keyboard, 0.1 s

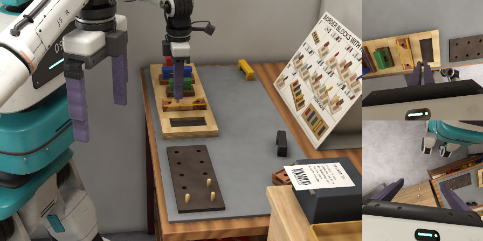R -131 437 769, 0 100 0, 36 0 93, 128. L 3 656 1288, 0 100 -1, 13 -1 -99, 9. Base. Camera 1591, 1 50 87, 100 -2 0

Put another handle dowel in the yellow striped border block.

L> a7 f2 w18 x9
